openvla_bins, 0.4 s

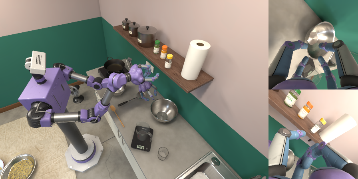R 126 -130 983, 87 -28 40, 48 62 -62, 79, tips 0 -49 179, -26 0 110, 0 49 178, 15 0 140. L 166 69 1377, 52 75 40, 83 -55 -5, 60, tips 0 40 179, 39 0 179, 0 -40 179, -40 0 179. Camera 1248, 0 -69 -72

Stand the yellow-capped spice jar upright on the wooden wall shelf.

128 128 128 128 128 128 103 128 128 128 128 128 128 128 128 128 128 128 128 107 92 106 128 128 128 78 128 128 128 128 128 128 128 128 128 128 128 128
